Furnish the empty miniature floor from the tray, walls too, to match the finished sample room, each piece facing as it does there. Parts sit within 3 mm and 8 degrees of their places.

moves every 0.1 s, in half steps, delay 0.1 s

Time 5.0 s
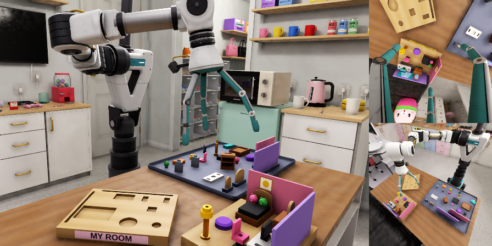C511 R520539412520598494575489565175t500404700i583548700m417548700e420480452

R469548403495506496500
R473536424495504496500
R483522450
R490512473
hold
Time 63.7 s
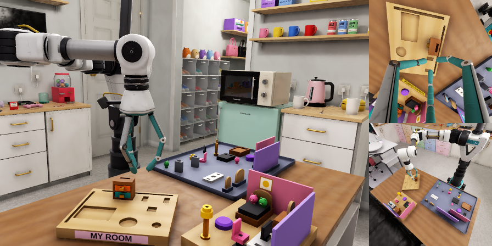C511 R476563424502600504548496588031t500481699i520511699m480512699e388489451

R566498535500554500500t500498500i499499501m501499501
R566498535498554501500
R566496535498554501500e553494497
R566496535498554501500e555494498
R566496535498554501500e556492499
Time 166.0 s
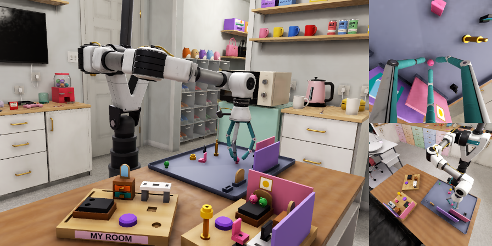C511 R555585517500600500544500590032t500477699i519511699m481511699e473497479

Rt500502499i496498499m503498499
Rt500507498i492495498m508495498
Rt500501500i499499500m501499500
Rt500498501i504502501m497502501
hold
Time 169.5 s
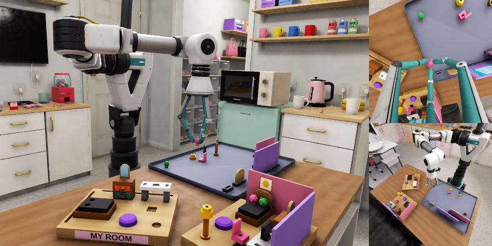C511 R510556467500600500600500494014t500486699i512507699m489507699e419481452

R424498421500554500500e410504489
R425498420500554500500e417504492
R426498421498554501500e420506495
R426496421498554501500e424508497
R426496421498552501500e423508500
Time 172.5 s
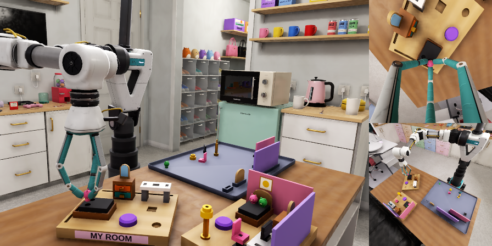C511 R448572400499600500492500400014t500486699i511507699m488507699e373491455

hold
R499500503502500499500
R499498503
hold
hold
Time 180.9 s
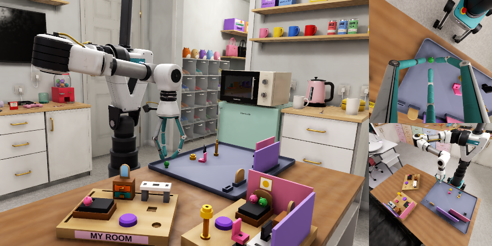C511 R487579497500600500563500577030t500478700i518511699m481511700e410492450

hold
R499504503500498500500
R499512503502496499500
R497528504502494499500
R497538504
R500536504500496500500
R500526504
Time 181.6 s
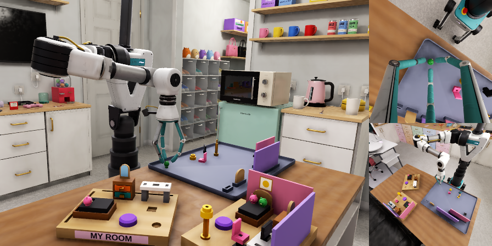C511 R486584497500600501561500579030t500478700i518511699m481511700e410496450

hold
hold
hold
R499500503
hold
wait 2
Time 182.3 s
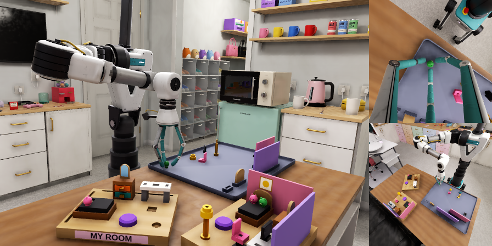C511 R486586498500600500561500579030t500478700i518511699m481511700e410497450

hold
Rt500506500i496498501m505497500
Ri492495501
Rt500506500i496498500
Rt500505500i495497500m505497500
Rt500503499i496498499m503498499
Rt500506498i491495497m508495497
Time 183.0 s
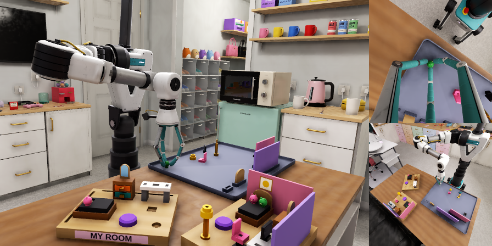C511 R486586498500600500561500579017t500486700i513507700m486508700e410497450

Rt500508496i488493495m511494495
Rt500507497i491495496m509495496
R501494502t500505498i493496497m507496497
R499486503
R499470498499506498500m507496498
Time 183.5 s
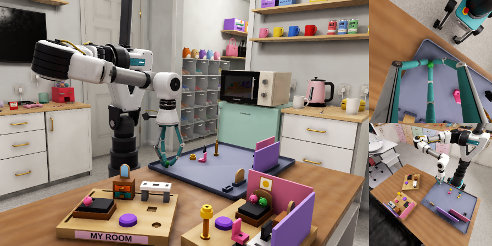C511 R486586497500600500561500579015t500487699i511507699m487508699e410496450

R495448491500516500500
R488428477500528500500e463460499
R482412462500540500500
R477406449500548500500
R473404442500552500500
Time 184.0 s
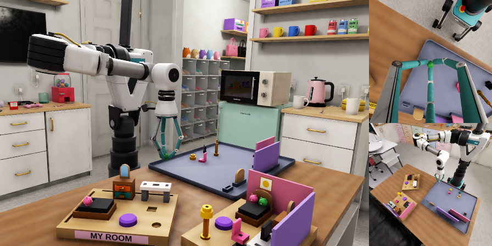C511 R485574493501600500572499569015t500487699i511507699m487508699e403490450

R472406435500552500500
R471412434500552500500
R471428434498554501500
R471452434499554503500
R471472434499554503500
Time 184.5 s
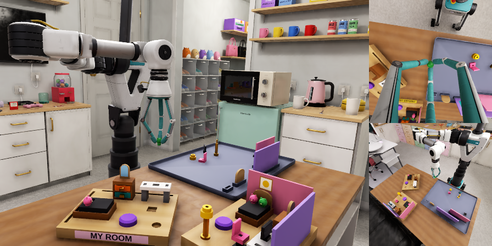C511 R479558480501600500592499539015t500487699i511507699m487508699e391484451

R471486434500554500500e446498509
R471492434500554500500
R471496434500554500500
R471498434498554501500
R471498434498552501500
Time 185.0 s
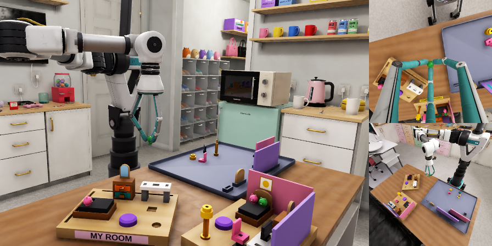C511 R474556467501600500600499503015t500487699i511507699m487508699e382484452

R471498434498552501500
R471498434498554501500
R471498434498554501500t500504499m508495497
R471498434497554499500
R471496434499554498500
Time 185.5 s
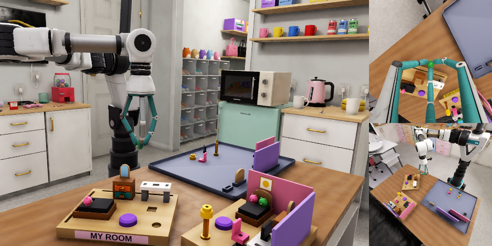C511 R467556452500600500593500464015t500486699i511507699m487507699e376486454

R471496434499554498500
R471496434500554500500
R471498434498552501500
R471498434498552501500
R471498432498552501500e480500506
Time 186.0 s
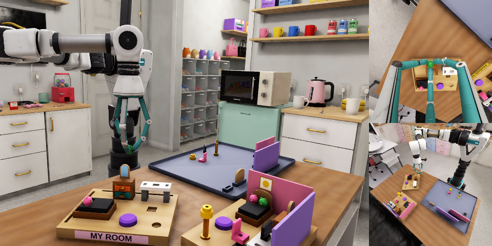C511 R462556440500600500577500436015t500486699i511507699m487507699e371487455

R469496433500554500500e487498505
R471496434500554500500i494495498
R471496434500554500500
R471498434497554499500
R471498434497554499500
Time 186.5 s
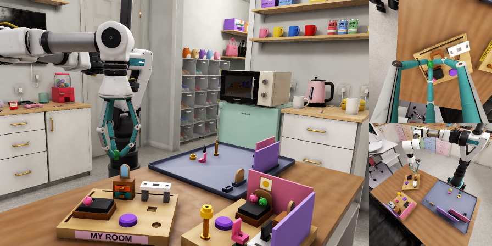C511 R456556426500600500549500413015t500486699i511506699m487507699e369487456

R471498434498554501500
R471496434498554501500
R472496435500552500500
R473500442500550500500
R476504451500548500500
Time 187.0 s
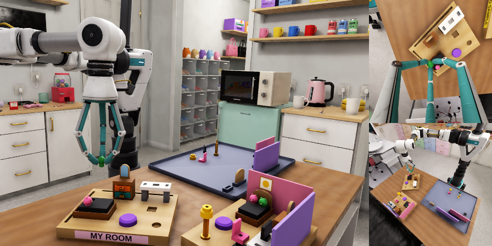C511 R451556413500600500515500401015t500486699i511506699m487507699e369488456

R484520466498540501500
R489540479497528499500e504504498
R495558491
R496566497
R498564501
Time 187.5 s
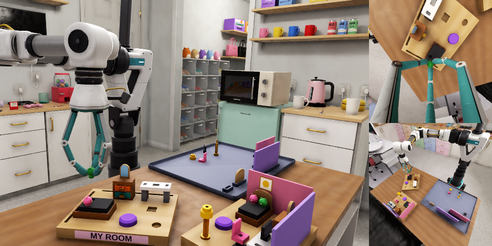C511 R448563406500600499493499400015t500486699i511506699m487507699e370489456

R499554503500502500500
R499538503
R502522504
hold
hold
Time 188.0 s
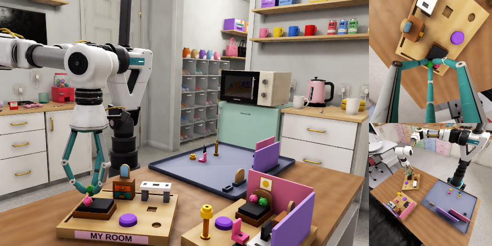C511 R448572406500600500492500400015t500486699i511506699m487507699e370491456

R499498503
hold
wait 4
R500498504500492500500
R500498504500486500500
R502500504500480500500
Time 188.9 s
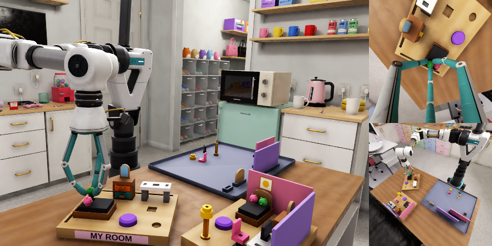C511 R448573406500600500494500400015t500486699i511506699m487507699e370491456

R503500505500478500500i492496497m506495498
R502502504
R500504504500490500500
R500508504
R500510504
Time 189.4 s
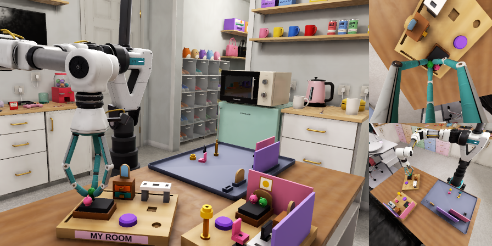C511 R448574407500600500505500400015t500486699i510507699m486506699e370491456

R499510503
R499508503i494495498m508497498
hold
hold
hold
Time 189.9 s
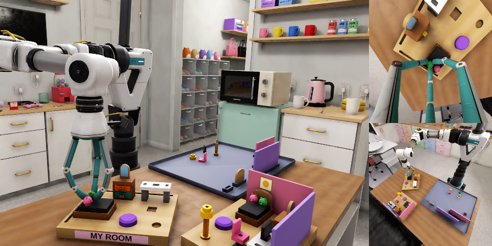C511 R448576407500600500505500400015t500486699i511506699m487507699e370492456

hold
Rt500502500i497497499m504498499
Rt500499500i500500501m500500501
Ri501501500m499501500
Rt500499500i501501500m499501500
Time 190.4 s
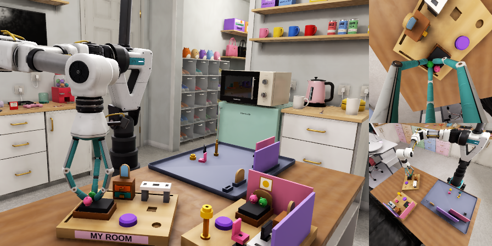C511 R448576407500600500505500400017t500485699i512507700m486508700e370492456

Rt500498500i502501499m498501499
Rt500497500i502501500m497501500
Rt500496500i505503500m497502500
hold
hold
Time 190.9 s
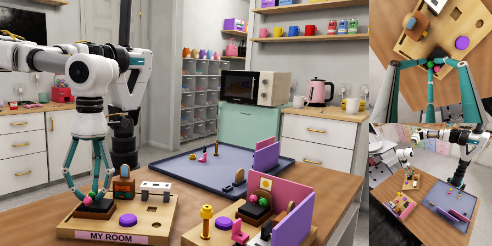C511 R448576407500600500505500400026t500480699i517509700m483510700e370492456

Rt500499500
R499494503
R499486503
R503470505
R509446509
R529428521500502500500
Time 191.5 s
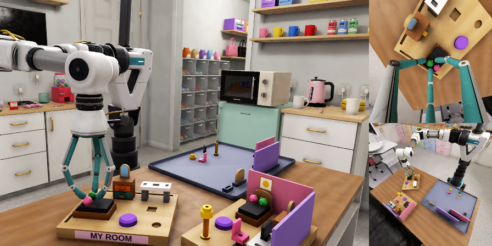C511 R449572407500600500505500400028t500479699i518510700m482510700e370491456

R555416536500504500500e531474490
R583424553500506500500
R605440566500508500500
R617462576500508500500
R625480581500508500500
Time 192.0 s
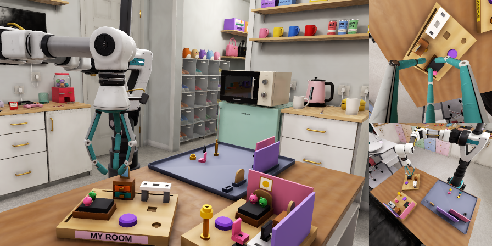C511 R464560416500600500501500400028t500479699i518510700m482510700e379487453

R628490584500508500500e600484483
R628496584500508500500e600482488
R628496584500508500500
R627496582500508500500
R628496584500508500500
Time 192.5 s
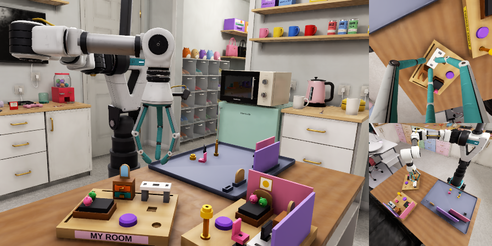C511 R489559431499600499496499400028t500479699i518510700m482510700e400484450

R628498584502508499500
R628498584501508497500e615494511
R628498584501508497500e616494518
R627496582499508498500e620494525
R627496582499508498500e621498531
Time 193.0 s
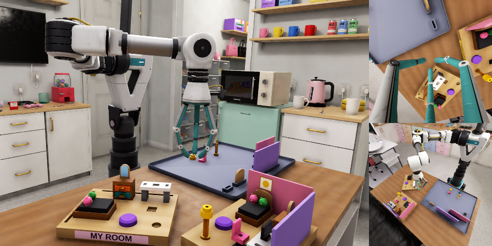C511 R517559448500600500490500401028t500479699i518510700m482510700e423482452

R627498582500508500500e625500540
R627498582500508500500e625502547
R621498578e619502552
R609498573499506498500
R587508558499506498500
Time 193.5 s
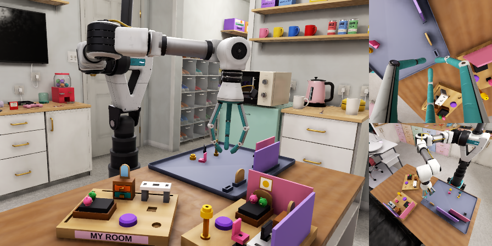C511 R539559461499600500485500401028t500479699i518510700m482510700e448482461

R561524542499506498500
R536542526
R519554515
R506556508
R500552504
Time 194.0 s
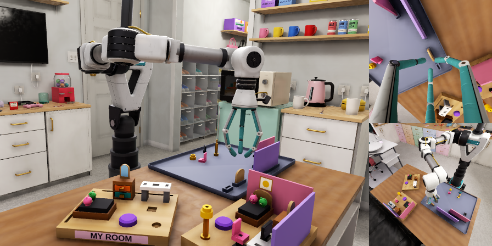C511 R548567466499600500483500401028t500479699i518510700m482510700e456486465

R499538503
R499526503
hold
hold
hold
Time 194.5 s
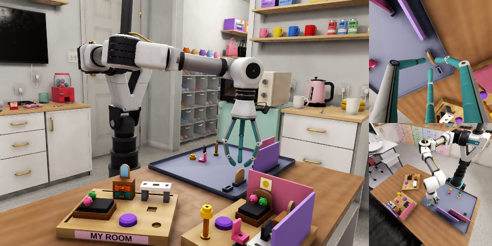C511 R548572466500600500483500401028t500479699i518510700m482510700e456489465

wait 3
R499504503
R500510504500502500500
R502524504
R502532504500504500500e505512504
R502532504e505512504
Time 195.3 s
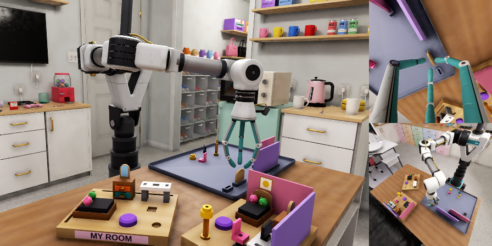C511 R548575467500600500482500402028t500479699i518510700m482510700e456491465

R499522503e504510503
hold
hold
hold
hold
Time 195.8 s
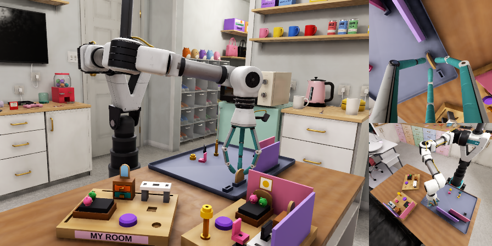C511 R548579467500600500481500402028t500479699i518510700m482510700e457492466

Rt500503500i497499500m503498500
Rt500505500i495498500m505497500
hold
Rt500505500i496497500m505497500
Rt500505500i496497500m505497500
Rt500505500i496497500m505497500
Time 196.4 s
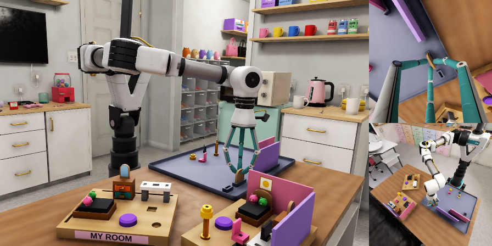C511 R548579467500600500481500402013t500487699i512507700m489506700e457492466

Rt500505500i495497500m505497500
Rt500505500i499500500m505497500
Rt500505500m501500500
Rt500505500
Rt500502500i498498499m502500499
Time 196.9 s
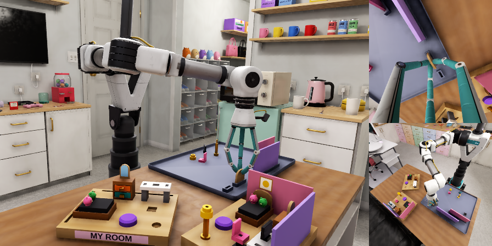C511 R548579467500600500481500402006t500493700i511507700m493504700e457492466

Rt500504498i492495497m508496497
Rt500507496i486491494m513493495
Rm511494496
Rt500508497
R499492503t500507498i488493496m511495496
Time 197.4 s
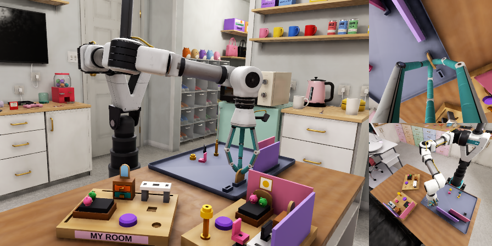C511 R548579466500600500481500402002t500494699i510506700m495502699e457492466

R499482503
R496464500500498500500
R489446497500496500500i488493495
R469430485502492499500
R446422472502488499500
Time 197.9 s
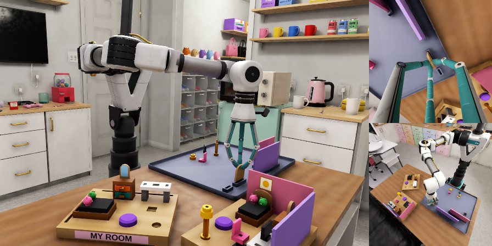C511 R547572466500600500483500402002t500494699i510506700m495502699e454489464

R422418455502486499500e417462458
R405416444502484499500e404458456
R395416438502482499500
R388418435502482499500
R387424436504482498500
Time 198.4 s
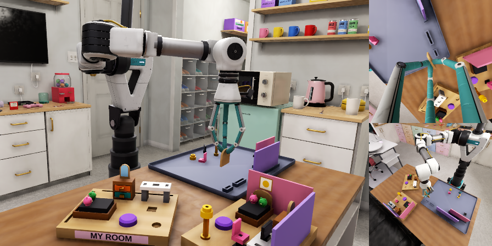C511 R527555454502600502495502400002t500494699i510506700m495502699e436481456

R388436435504482498500
R388454435503482501500e395494477
R388474435503480501500e398496482
R388486435503482501500
R388494435503482501500i488494495
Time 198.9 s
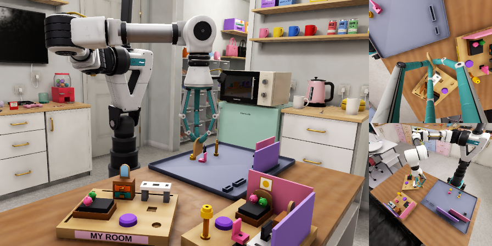C511 R507548442502600504506504400002t500494699i510506700m495502699e414479451

R387496436503482501500m511494495
R388496435503482501500
R388496435503482501500
R388496435503482501500m511495496
R388498435503482501500e413514508
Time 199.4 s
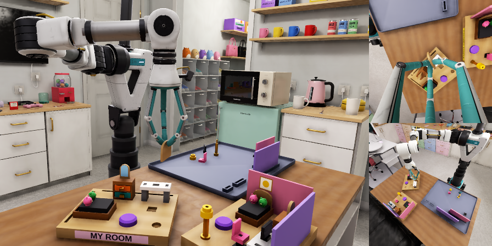C511 R485548429502600506518506402002t500494699i510506700m495501699e395482451

R388498435502482499500e417510510
R388498435502482499500e422512512
R388496435503482501500e428512513
R388496435503482501500e437514513
R388498435503482501500e446510513
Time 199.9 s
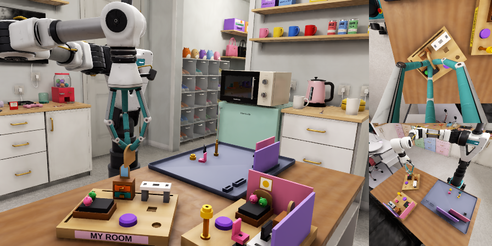C511 R463548416502600508530507405002t500494699i510506700m495502699e380484453

R392502437503482501500
R398508441503482501500
R416528452501484502500
R435546462501486502500
R459560479
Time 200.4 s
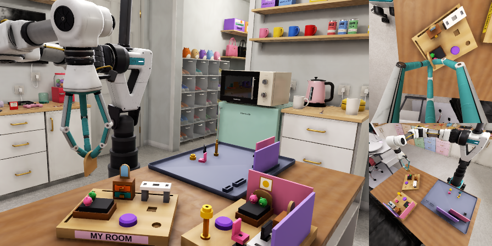C511 R444552405501599510541509409002t500494699i510506700m495502699e372487455

R476566490500494500500
R489564497
R496558500
R499548503
R500536504
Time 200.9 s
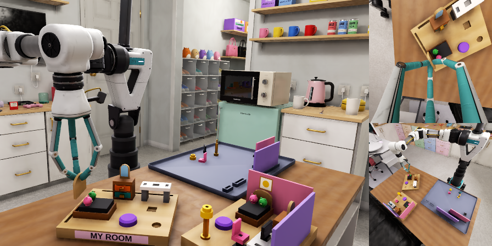C511 R441564403500599511543510410002t500494699i510506700m495502699e370490456

R500522504
hold
R499504503
R499500503
hold
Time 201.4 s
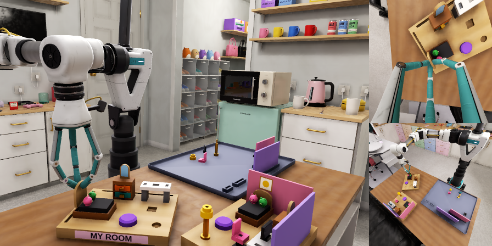C511 R441567403500599511543509410002t500494699i510506700m495502699e370491456

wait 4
R499496503498496496500
R497496504497494495500
R496496505498492492500
R497496506498490492500
hold
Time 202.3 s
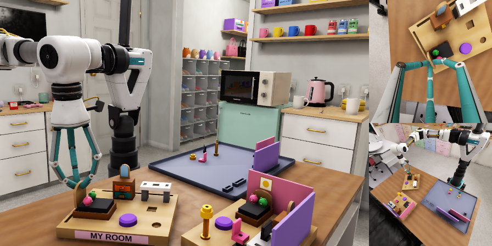C511 R441567403503599510547507412002t500494699i510506700m495502699e368491456

hold
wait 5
R499498503
R499500503
R499502503
R499504503498500501500
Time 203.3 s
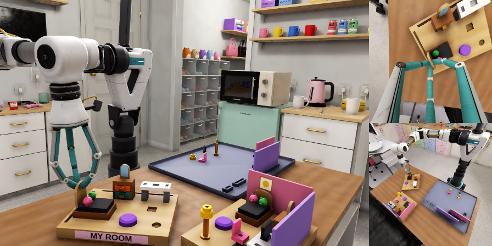C511 R441568403504599509549506413002t500494699i510506700m495502699e367491457

R500504504
R502504504
hold
R499502503
hold
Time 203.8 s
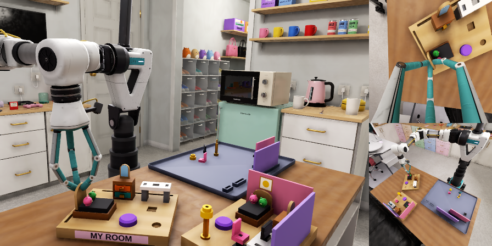C511 R441569403504600509549506413002t500494699i510506700m495502699e367492457

R496500502
R498500501
R499500498
R501500497
R502500499
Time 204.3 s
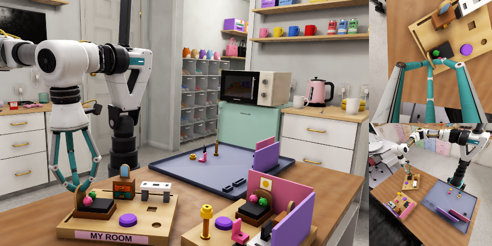C511 R441570403504600509549506413002t500494699i510506700m495502699e367492457

R501502502497500499500
R501502506496500500500
R499506512489500501500
R500508513487500500500
R499510514485500501500
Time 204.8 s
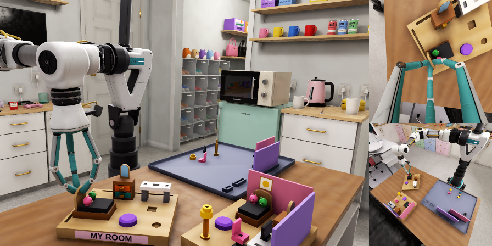C511 R441571403504600506549503413002t500494699i510506700m495501699e366492457

R500510513487500500500
R501506511
hold
R500498504497500499500
hold
